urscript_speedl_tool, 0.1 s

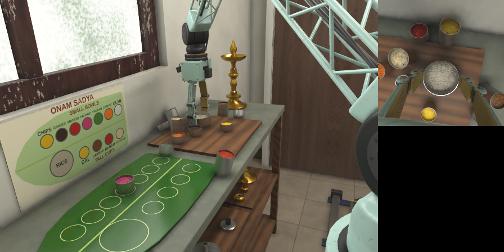R 20 405 1219, 0 100 0, 45 0 89, 103. Base. Camera 456, -2 34 94, 100 5 0

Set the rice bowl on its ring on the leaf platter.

speedl(in_tool([0.000, 0.000, -0.107, 0.02, -0.01, 0.00]), a=5)
rq_move(121)
set_base([0.000, 0.000, 0.00])
